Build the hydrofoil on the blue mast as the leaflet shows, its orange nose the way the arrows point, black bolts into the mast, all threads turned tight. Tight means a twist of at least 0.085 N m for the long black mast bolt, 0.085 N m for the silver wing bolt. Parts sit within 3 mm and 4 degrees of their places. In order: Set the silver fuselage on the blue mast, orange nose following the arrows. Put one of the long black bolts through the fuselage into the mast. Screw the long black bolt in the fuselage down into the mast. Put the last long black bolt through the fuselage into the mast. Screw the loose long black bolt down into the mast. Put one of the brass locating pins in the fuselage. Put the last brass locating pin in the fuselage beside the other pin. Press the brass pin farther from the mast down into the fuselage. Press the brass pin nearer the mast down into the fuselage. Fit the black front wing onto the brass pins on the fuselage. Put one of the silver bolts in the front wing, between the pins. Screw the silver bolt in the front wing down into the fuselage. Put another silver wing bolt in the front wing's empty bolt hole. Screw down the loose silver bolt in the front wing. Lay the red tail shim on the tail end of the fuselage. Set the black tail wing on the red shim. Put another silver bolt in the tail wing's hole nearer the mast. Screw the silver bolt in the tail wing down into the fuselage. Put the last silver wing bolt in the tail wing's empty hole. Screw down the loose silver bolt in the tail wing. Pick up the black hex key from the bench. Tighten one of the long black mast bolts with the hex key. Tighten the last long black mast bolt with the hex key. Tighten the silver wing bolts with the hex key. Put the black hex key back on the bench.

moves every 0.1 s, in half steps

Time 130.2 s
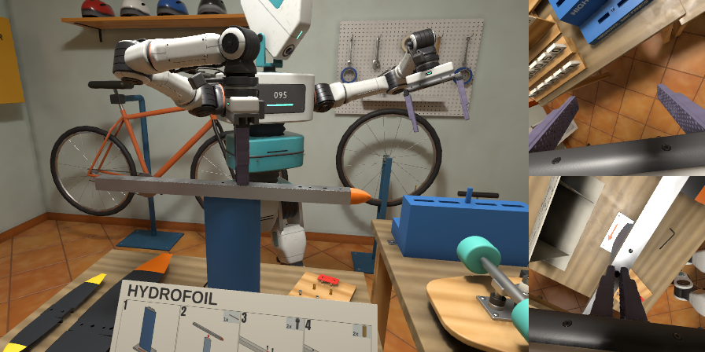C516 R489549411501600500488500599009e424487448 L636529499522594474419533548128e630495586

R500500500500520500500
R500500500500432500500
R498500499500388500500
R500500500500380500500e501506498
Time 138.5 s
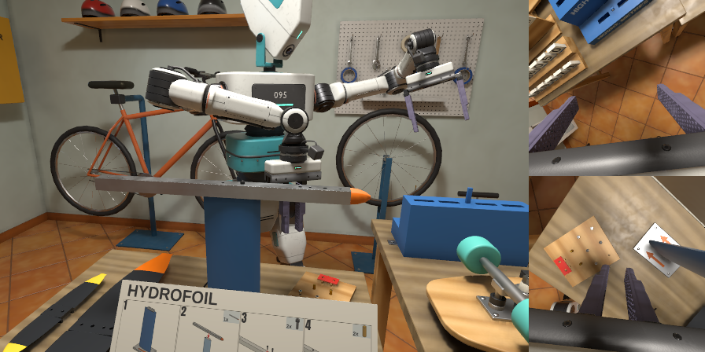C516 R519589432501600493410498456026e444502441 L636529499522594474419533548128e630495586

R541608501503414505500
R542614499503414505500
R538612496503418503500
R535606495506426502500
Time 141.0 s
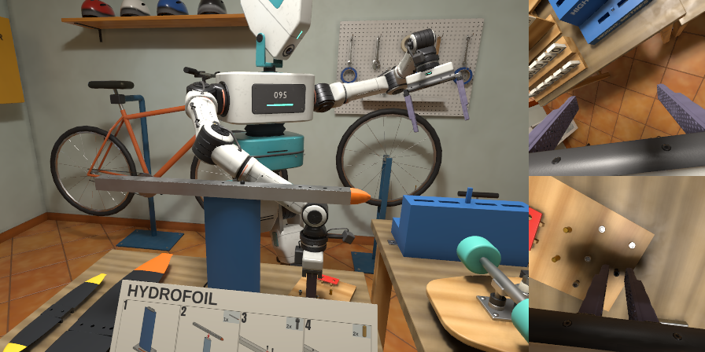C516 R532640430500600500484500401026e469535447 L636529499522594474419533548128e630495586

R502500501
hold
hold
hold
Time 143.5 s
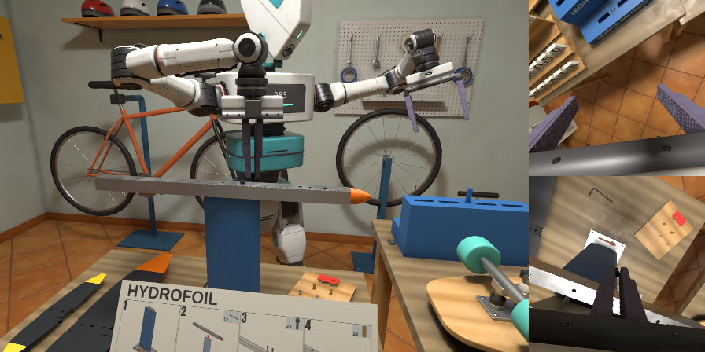C516 R493547424501600498598500520009e422491448 L636529500522594474419533548128e630495586

R437424449503420503500
R442456446501430502500e483494510
R454482450499446502500
R471498463499466502500
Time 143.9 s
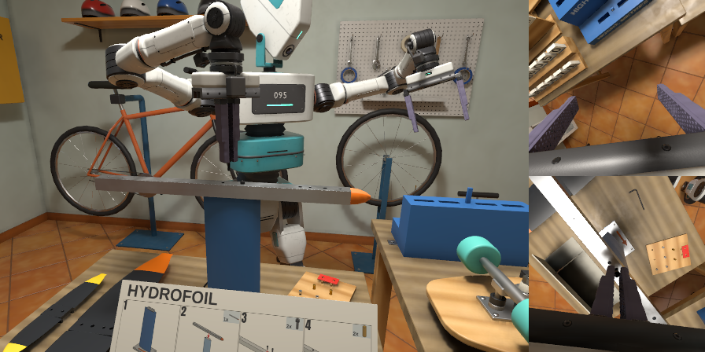C516 R481538413500600500579500562009e418490450 L636529500522594474419533548128e630495586

R486504477499480502500
R494504490
R499500498
hold
R500500500
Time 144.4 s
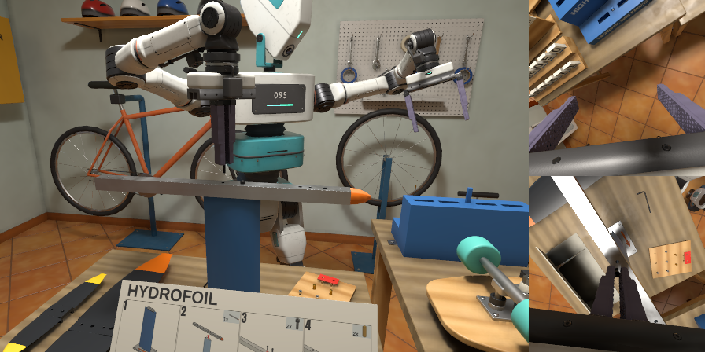C516 R480539411500600500575500566009e419490450 L636529500522594474419533548128e630495586

R500502500500498500500
R498504501500492500500
R496510505501484498500
R496518507501480498500
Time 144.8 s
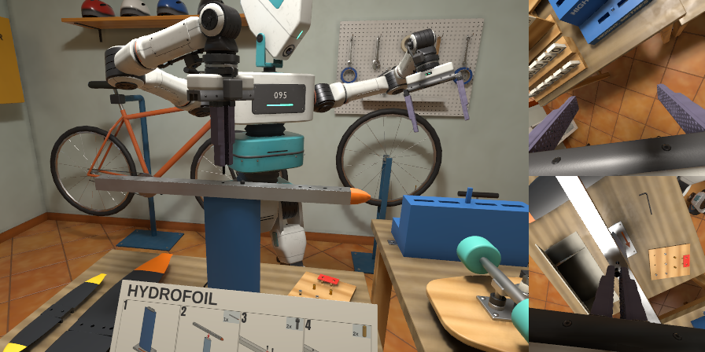C516 R479540412500600500571500571009e418491450 L636529499522594474419533548128e630495586

R496522505500482500500
R497518503500488500500
R498512501
hold
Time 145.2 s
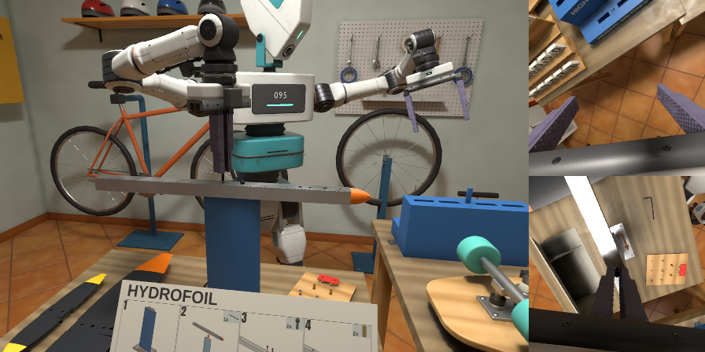C516 R479544412500600500564500577009e416493450 L636529499522594474419533548128e630495586

hold
hold
R501502498
R502506499499502502500
R502510501
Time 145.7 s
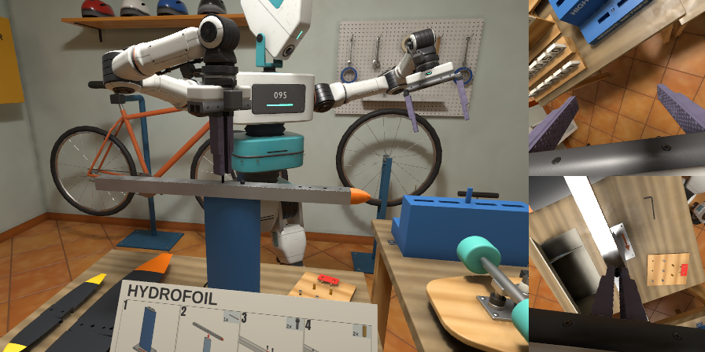C516 R479545412499600500564500576009e416493450 L636529499522594474419533548128e630495586

R500510500
R500510500
R500510500
R500510500
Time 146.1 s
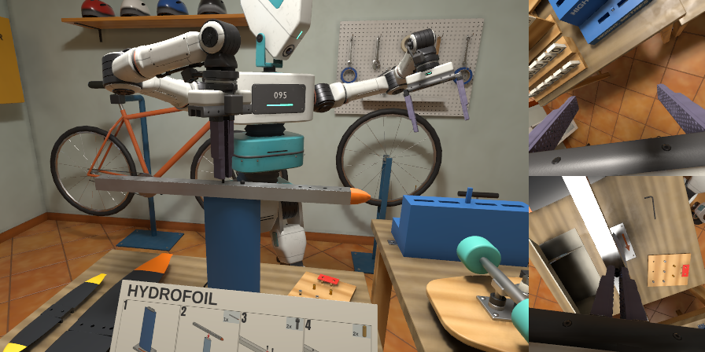C516 R479547412499600500564501576009e416494450 L636529499522594474419533548128e630495586

R500510500
R500510500
R500512500
R500514500
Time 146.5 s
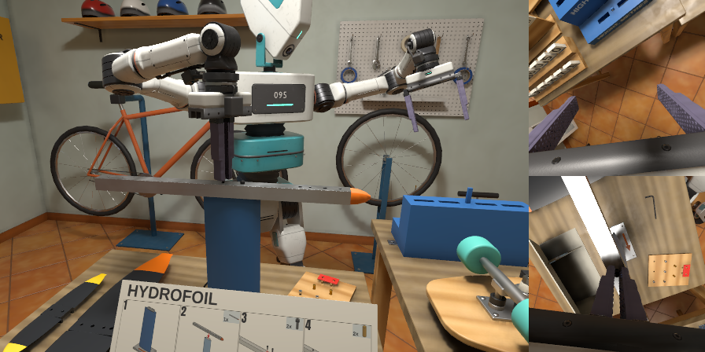C516 R479547412499600499564501576009e416494450 L636529500522594474419533548128e630495586

R500500500
hold
hold
hold
hold
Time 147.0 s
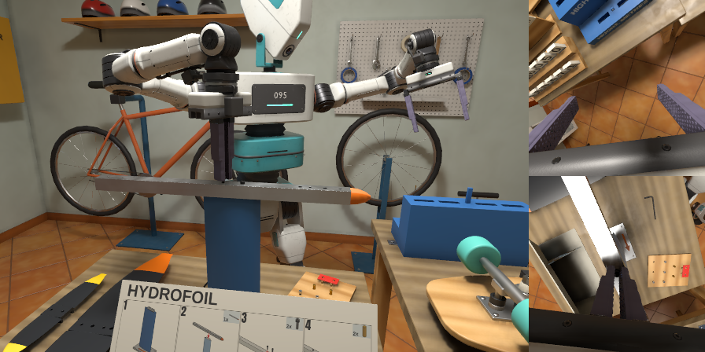C516 R479547412499600500564500576009e416494450 L636529500522594474419533548128e630495586

hold
R499504498
R499508496
hold
R503504497498500499500
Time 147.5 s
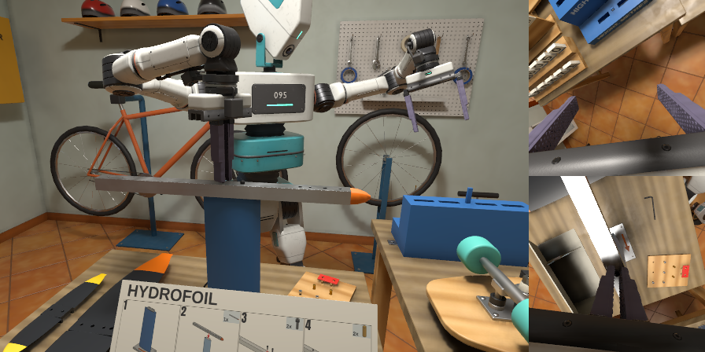C516 R479548412499600500564500577009e416495450 L636529500522594474419533548128e630495586

R504504499
R504504501
R503504503
R501504504
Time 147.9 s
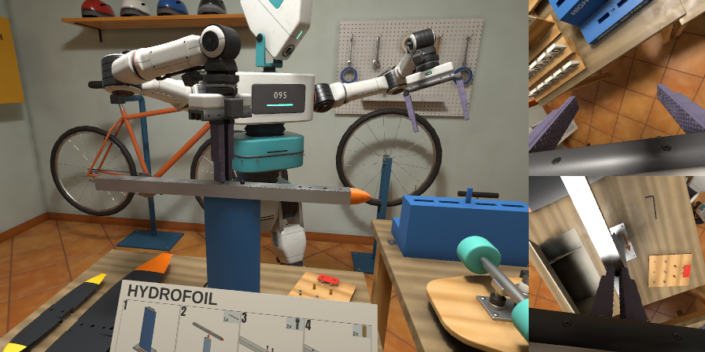C516 R479548412499600499565501576009e416495450 L636529499522594474419533548128e630495586

R499504504
R497504503
R496504501
R496504499
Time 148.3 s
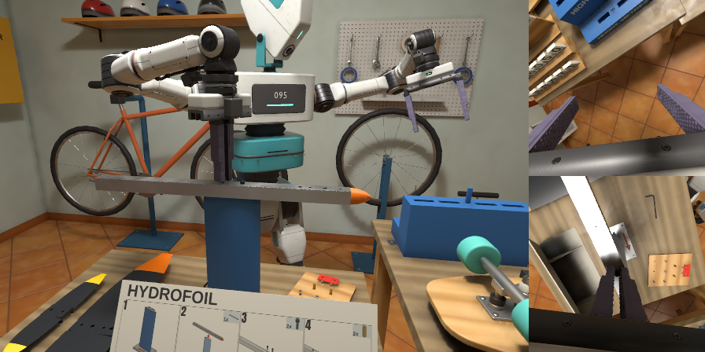C516 R479548412500600499564501577009e415495450 L636529500522594474419533548128e630495586

R497504497
R499504496
R499504498
R500504500
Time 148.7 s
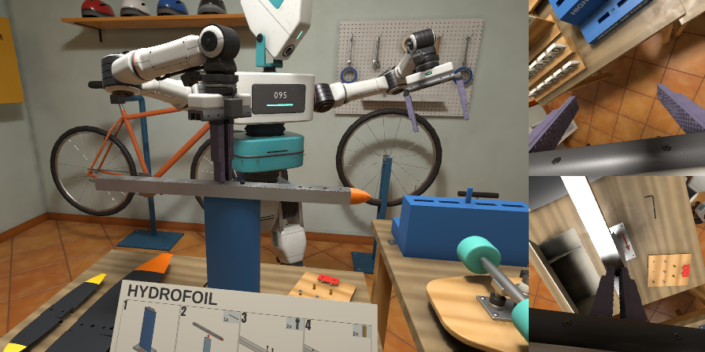C516 R479548412500600500564500577009e415495450 L636529500522594474419533548128e630495586

hold
hold
hold
R500502500500550500500
R500502500500600500500
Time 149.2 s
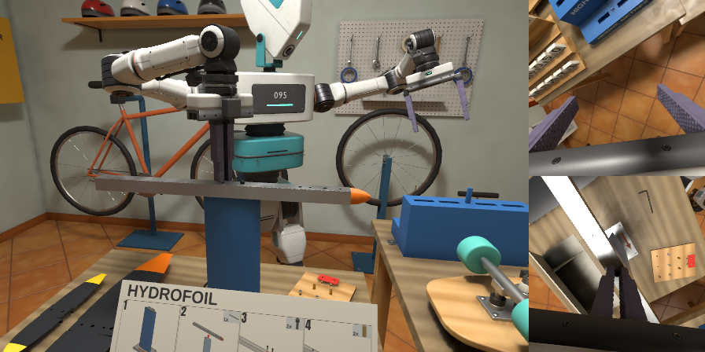C516 R479548412500600499581501558009e415495450 L636529500522594474419533548128e630495586

R500502500500618500500e499492502
R500502500500618500500
R500502500500620500500
R500502500500620500500
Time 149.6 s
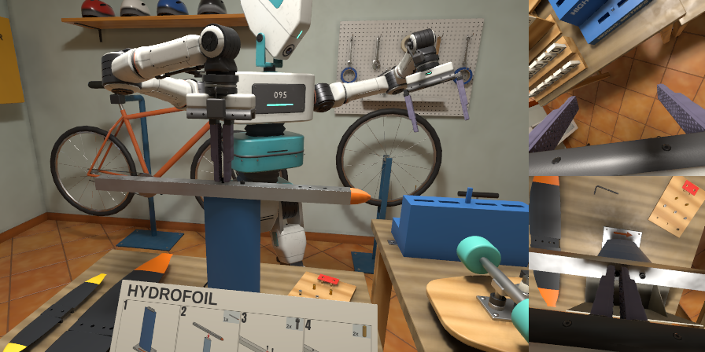C516 R479548412499600500596501473009e416494450 L636529500522594474419533548128e630495586

R500502500500620500500e499490504
R500502500498620499500
R500502500498618499500
R500502500499618498500
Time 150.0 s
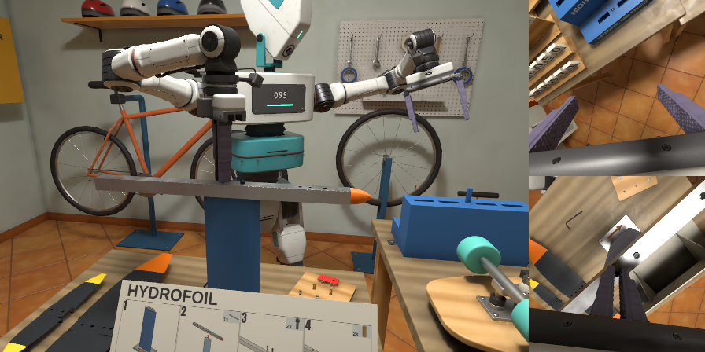C516 R479548412499600500540500408009e415492450 L636529500522594474419533548128e630495586

R500502500501620498500e499488504
R500502500500620500500
R501502498500620500500
R501502498498620499500
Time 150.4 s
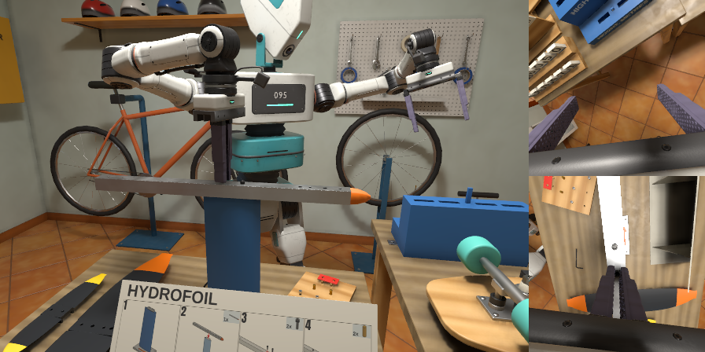C516 R479548412500600500453500412009e415490451 L636529500522594474419533548128e630495586

R501502498498620499500
R501502498498618499500e499490504
R501502498500620500500
R501502498500620500500
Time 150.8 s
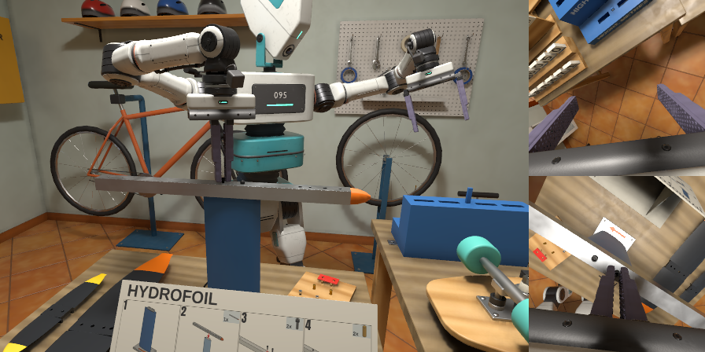C516 R479548412500600500402500482009e415489451 L636529500522594474419533548128e630495586

R501502498498620499500
R501502498498618499500e501486504
R501502498500618500500
R501502498500620500500
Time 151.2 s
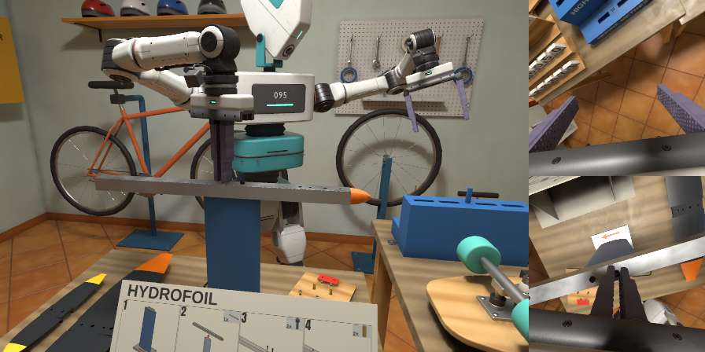C516 R479548412500600500424500565009e416486452 L636529500522594474419533548128e630495586

R501502498498620499500
R501502498498620499510
R501502498500620500507e503486505
R500502500500604500500
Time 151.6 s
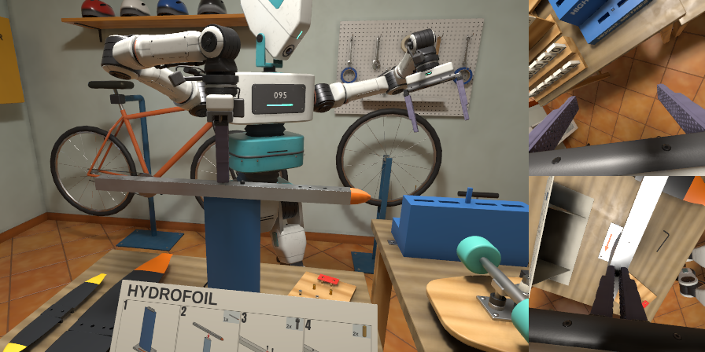C516 R479548412500600500502500600009e416485453 L636529500522594474419533548128e630495586

R500502500500520500500
R500502500500430500500
R498500499500388500500
R500500500500380500500e499506498
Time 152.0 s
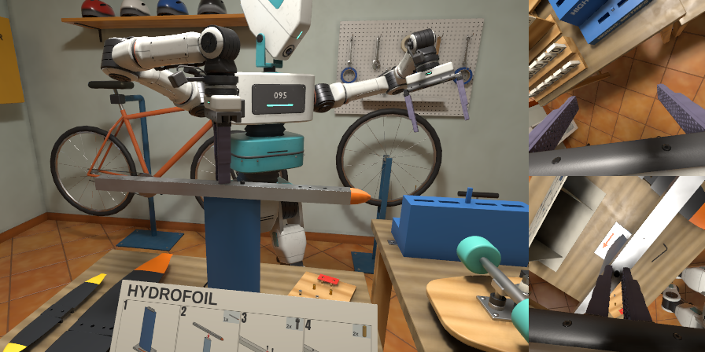C516 R479549412500600500455500590016e416486452 L636529499522594474419533548128e630496586

R500500500500380500500
R500500500500382500500
R500500500500382500500
R500498500500380500500
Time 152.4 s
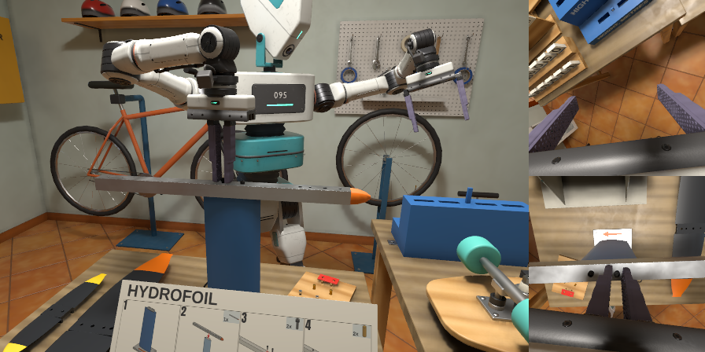C516 R479549412500600500402500522016e415488452 L636529499522594474419533548128e630495586

R500500500500380500500e501504498
R500500500500380500500
R500500500500380500500
R500500500499380502500
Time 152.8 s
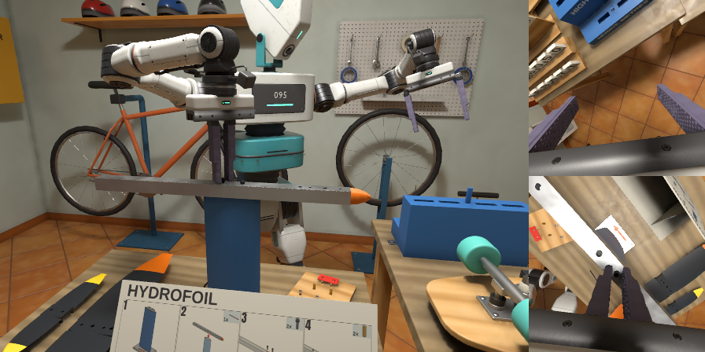C516 R479549412500600500422500437016e415490451 L636529500522594474419533548128e630495586

R500500500499380502500e501506498
R500500500500382500500
R500500500502382501500
R500500500502380501500e501504498
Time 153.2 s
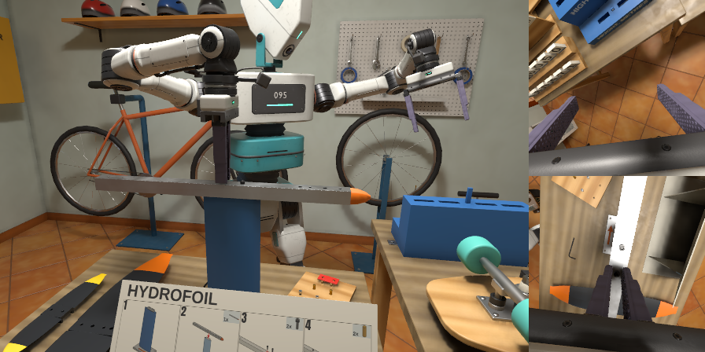C516 R479549412500600500500500400016e415491451 L636529500522594474419533548128e630495586

R500500500500380500500
R500500500500380500500
R500502500500380500500
R501500498500382500500e502502499
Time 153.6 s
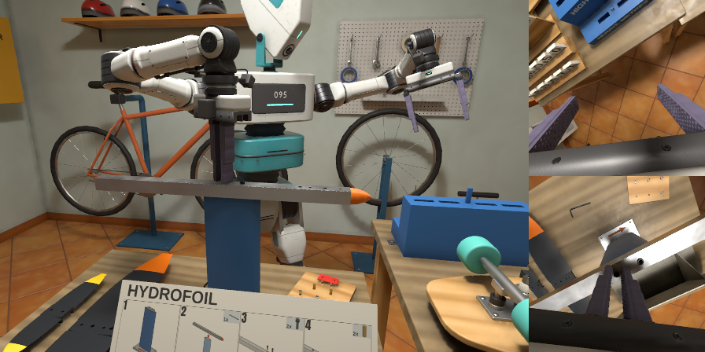C516 R479549412500600500578500438016e415493450 L636529499522594474419533548128e630495586

R500500500499382502500
R500498500499380502500
R500500500502380501500
R500502500502380501484e502500499
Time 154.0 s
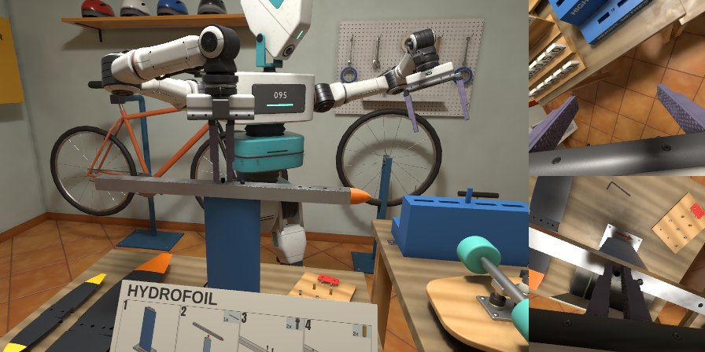C516 R479549412500600500598500522016e415494450 L636529500522594474419533548128e630495586

R500502500500380500500
R500498500500388500500
R500500500500430500500
hold
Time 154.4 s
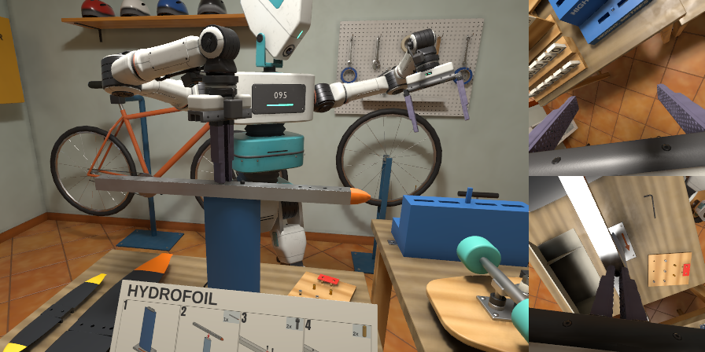C516 R479549412500600500564500576009e415495450 L636529499522594474419533548128e630495586

hold
hold
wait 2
R500500500500550500500
R500500500500598500500
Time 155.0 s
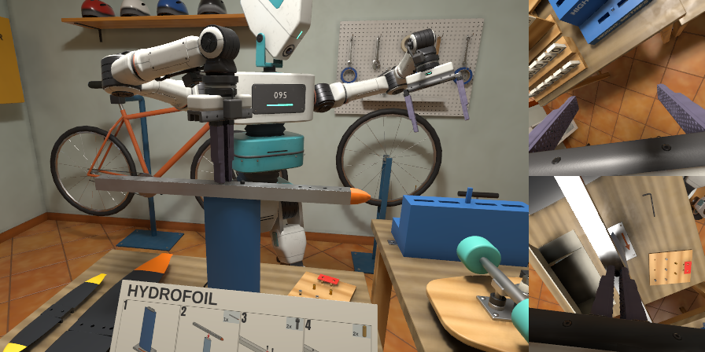C516 R479549412500600500575500566009e415495450 L636529499522594474419533548128e630495586

R500500500500616500500e499492502
R500500500500618500500
R500500500500620500500
R500500500500620500500e499490504
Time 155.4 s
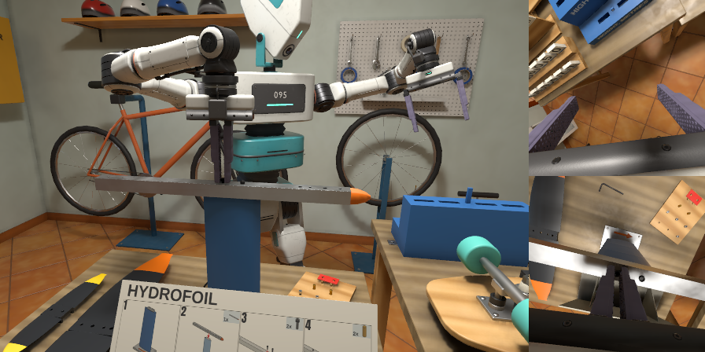C516 R479549412500600500599500484009e415494450 L636529499522594474419533548128e630495586

R500500500500620500500
R500500500500620500500
R502500501500620500500
R502500501498620499500
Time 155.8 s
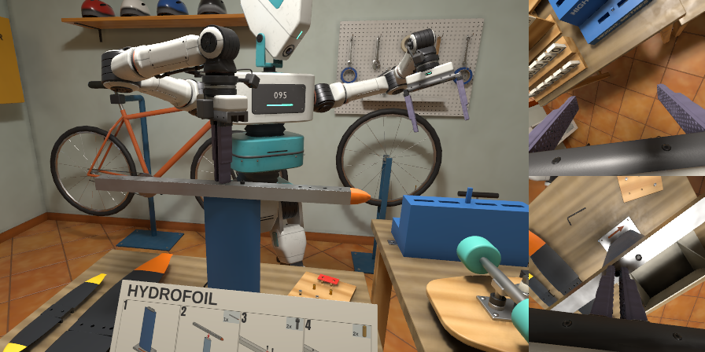C516 R479549412500600500549500413009e415492450 L636529500522594474419533548128e630495586

R502500501498618499500e499488504
R502500501500618500500
R502500499501620498500
R502500499498620499500
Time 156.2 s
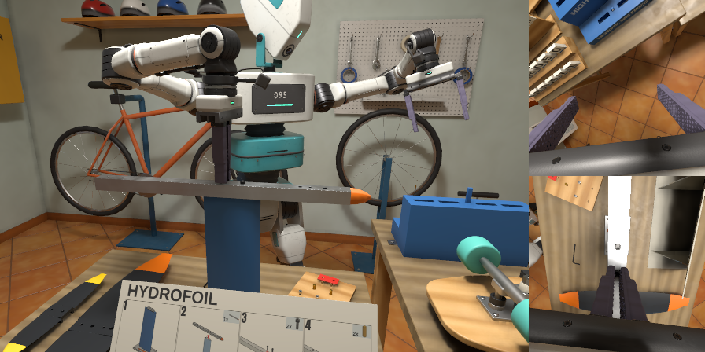C516 R479549412499600500463500407009e415491451 L636529500522594474419533548128e630495586

R502500499498620499500e499490504
R501500498498620499500
R501500498498618499500
R501500498498618499500e501490502
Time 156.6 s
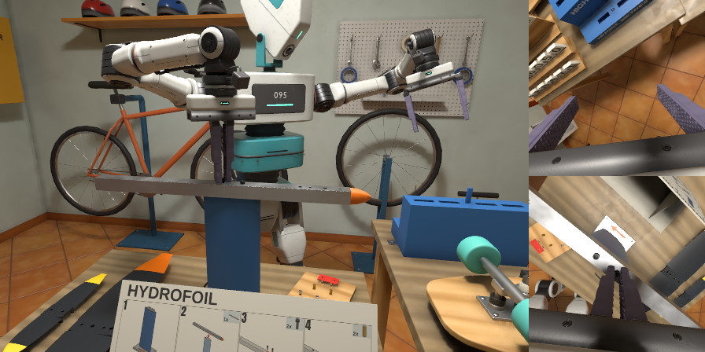C516 R479549412500600500404500470009e415489451 L636529500522594474419533548128e630495586

R501500498498620499500
R501500498498620499500
R501500498500620500500e501488504
R501500498500620500500
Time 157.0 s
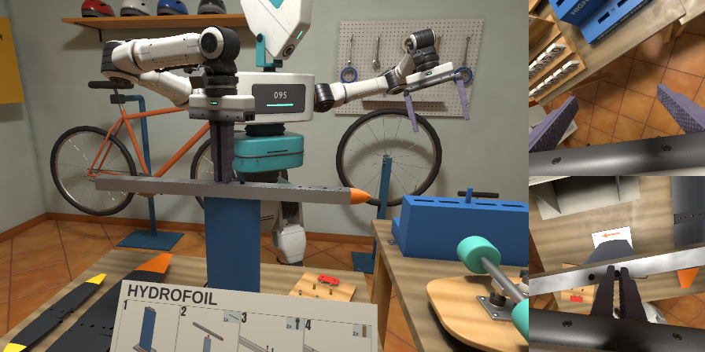C516 R479549412500600500417500556009e416487452 L636529500522594474419533548128e630495586

R501500498498620499500
R499500498498620499510
R499500498500620500507e503484505
R498500499500602500500
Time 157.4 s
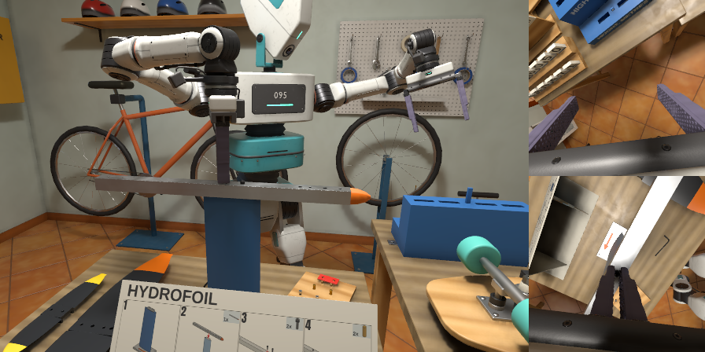C516 R479549412500600500492500600009e416485453 L636529500522594474419533548128e630495586

R498500499500520500500
R500500500500432500500
R500500500500388500500
R500500500499380502500
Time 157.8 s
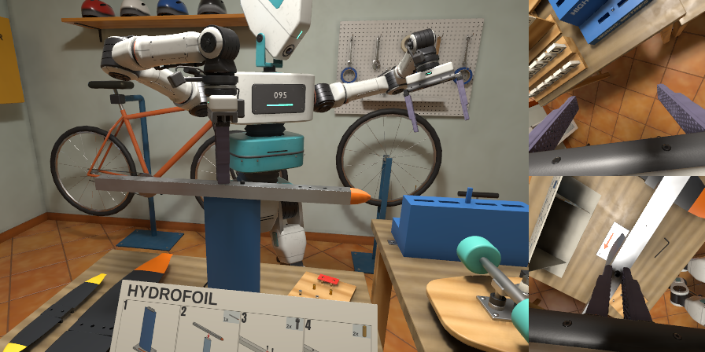C516 R479549412500600500466500594016e415486453 L636529499522594474419533548128e630495586

R500500500499380502500
R500502500502380501500e501506498
R500500500502380501500
R500500500500380500500
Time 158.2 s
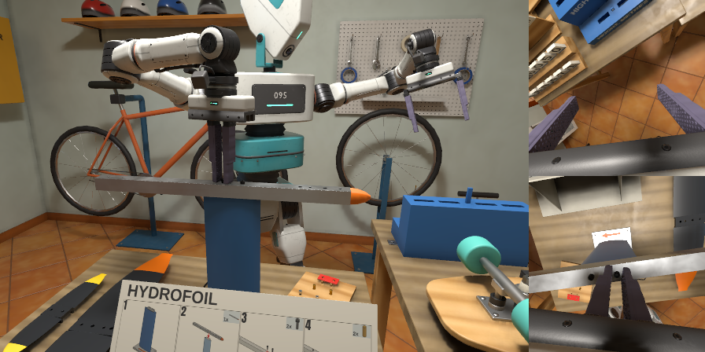C516 R479549412500600500405500532016e416488452 L636529500522594474419533548128e630496586

R500500500500382500500
R500500500500382500500e498504499
R500500500500380500500
R500500500500380500500
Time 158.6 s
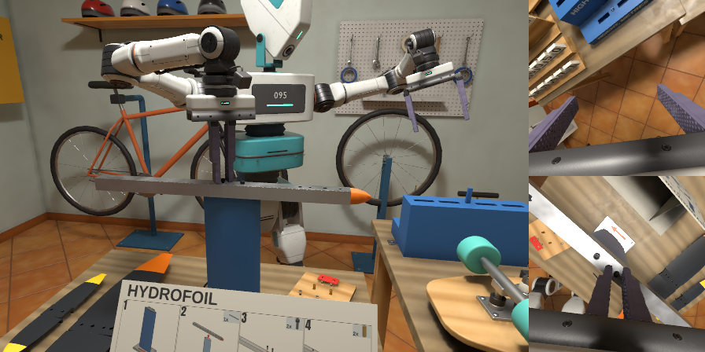C516 R479549412500600500416500446016e415489451 L636529499522594474419533548128e630495586

R500500500500380500500
R500500500500380500500e501504498
R500500500500380500500
R500500500500382500500
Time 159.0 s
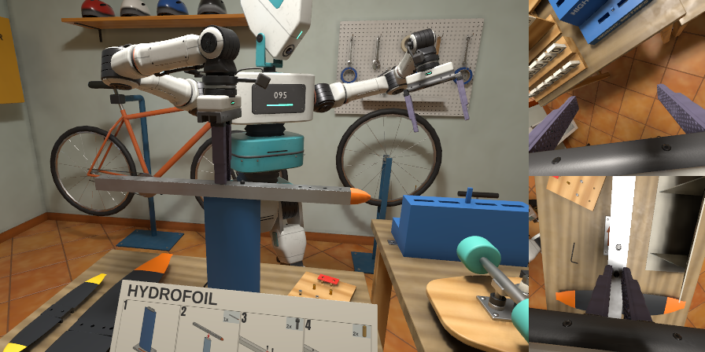C516 R479549412500600499490499401016e415491451 L636529499522594474419533548128e630495586

R500500500499382502500
R500500500501380502500e502502499
R500500500502380501500
R500500500500380500500
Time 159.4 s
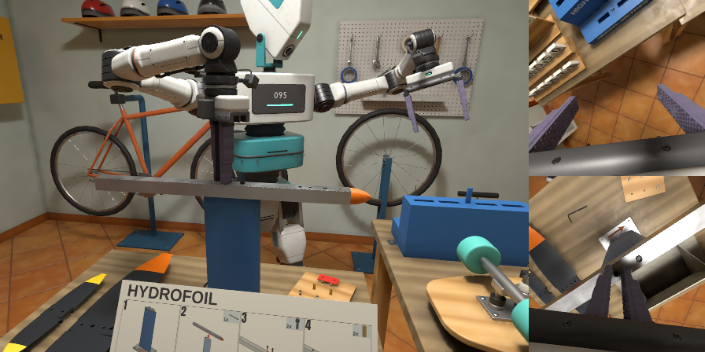C516 R479549412500600500571500429016e415492450 L636529500522594474419533548128e630495586

R500500500500380500500
R500500500500382500500e501504498
R500500500500382500500
R500500500499380502484
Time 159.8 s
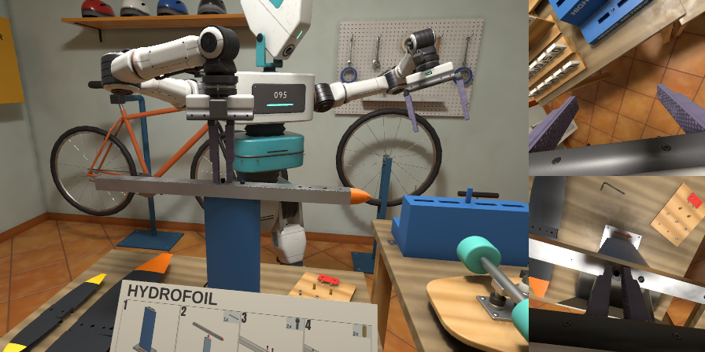C516 R479549412500600499599500511016e415494450 L636529499522594474419533548128e630495586

R500502500499380502500
R500500500502388501500e502502499
R500500500502430501500
hold
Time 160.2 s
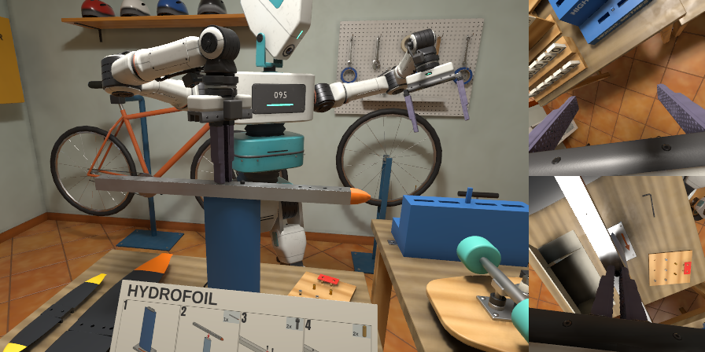C516 R479549412500600500566500575009e415495450 L636529499522594474419533548128e630495586

R500500500498496499500
hold
hold
hold
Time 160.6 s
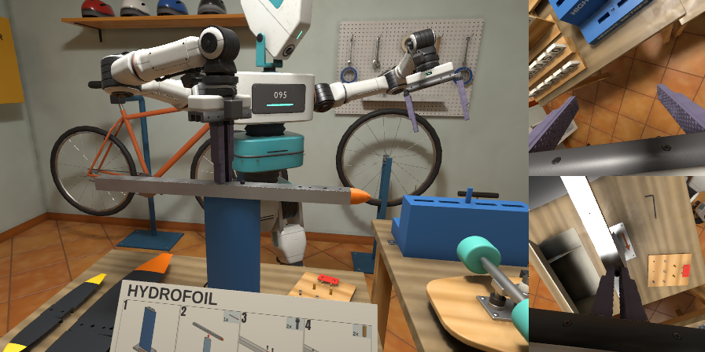C516 R479549412500600499564500577009e415495450 L636529499522594474419533548128e630495586

R500500500500550500500
R500500500500600500500
R500500500500618500500e501490502
R500500500500618500500
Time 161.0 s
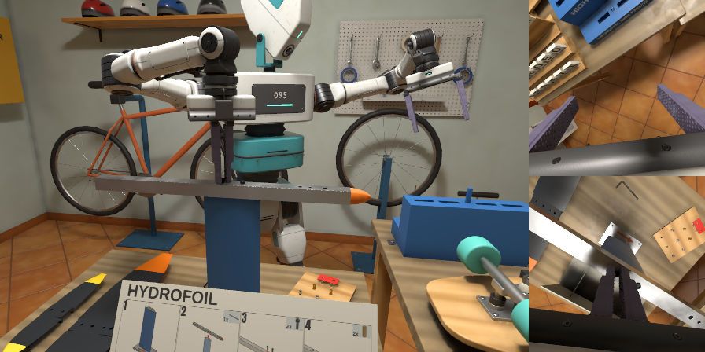C516 R479549412500600500598500518009e415494450 L636529499522594474419533548128e630495586

R500500500500620500500
R500500500500620500500
R500500500500620500500e499490502
R500500500500620500500
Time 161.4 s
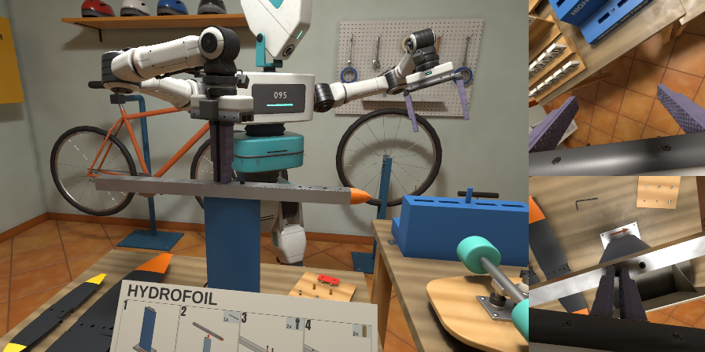C516 R479549412499600500575500434009e415493450 L636529499522594474419533548128e630495586

R502500501498618499500
R502500501498618499500
R502500501499620498500e499490504
R502500501501620498500
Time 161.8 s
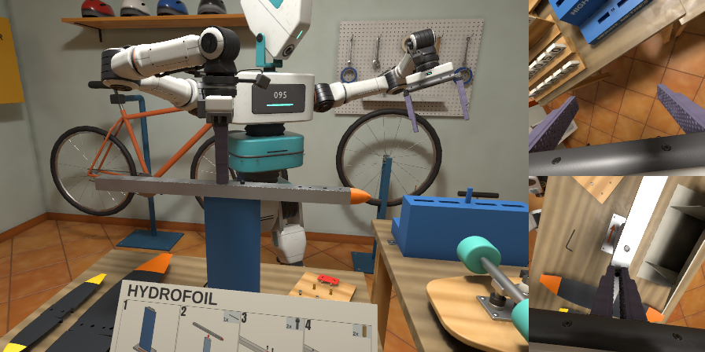C516 R479549412500600500496500400009e415491451 L636529500522594474419533548128e630495586

R502500499500620500500
R502500499498620499500
R502500499498618499500e499490504
R502500499498618499500
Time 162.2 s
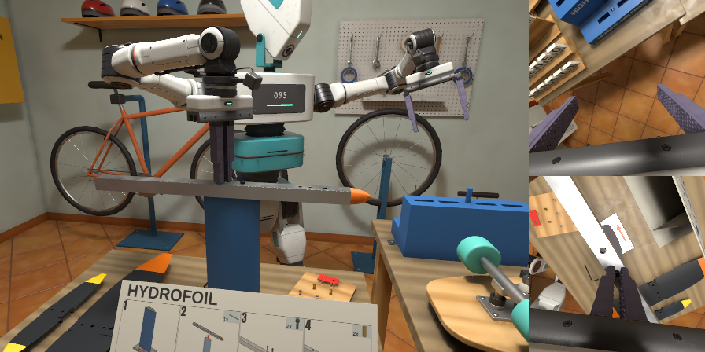C516 R479549412499600500420500441009e415490451 L636529500522594474419533548128e630495586

R501500498498620499500
R501500498498620499500
R501500498498620499500e499490504
R501500498498620499500
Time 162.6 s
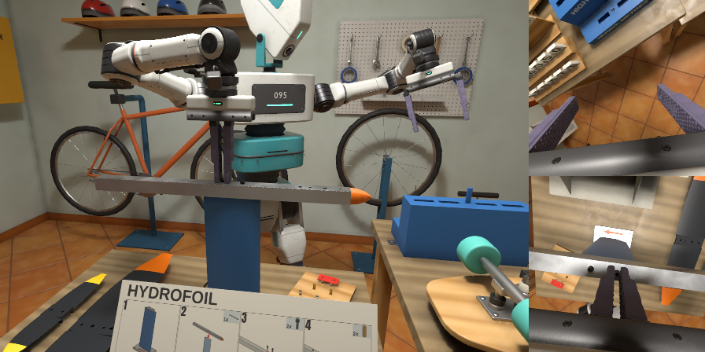C516 R479549412500600500403500526009e415488452 L636529500522594474419533548128e630495586

R501500498498620499500
R501500498500618500500e501486504
R501500498500618500500
R499500498500620500510
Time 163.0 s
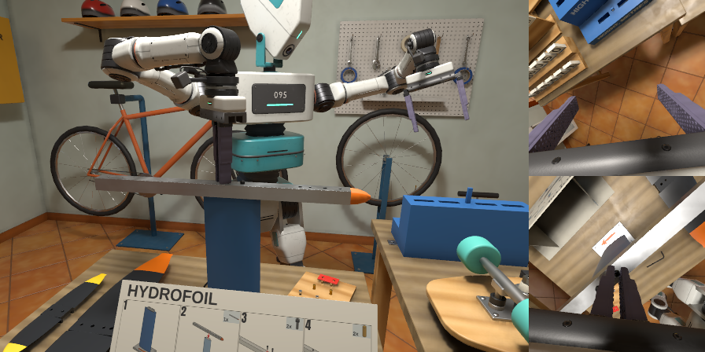C516 R479549412500600500459500591009e416486452 L636529500522594474419533548128e630495586

R499500498498620499507
R499500498498604499500
R498500499500520500500e501494502
R499500502502432501500
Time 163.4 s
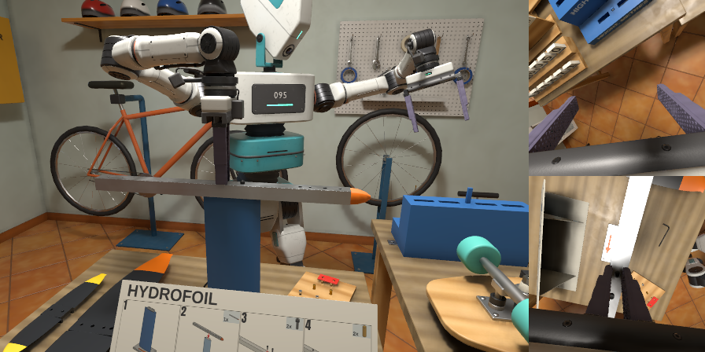C516 R479549412500600500498500600016e416485453 L636529499522594474419533548128e630495586

R502500501500388500500
R500500500500380500500
R498500499499380502500e499506498
R500500500499380502500
